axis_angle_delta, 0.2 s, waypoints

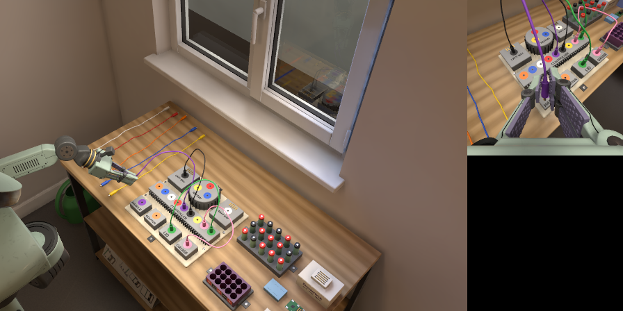R 626 151 964, 60 -48 -64, -63 -78 0, 12. Base. Camera 104 -818 2170, 52 47 -71, 71 -71 4

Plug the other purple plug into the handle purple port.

position: -0.2 -0.4 -5.4; rotation: -0.23 -0.26 0.94 4.3; gripper: 1.0
base: 0.0 0.0 0.0
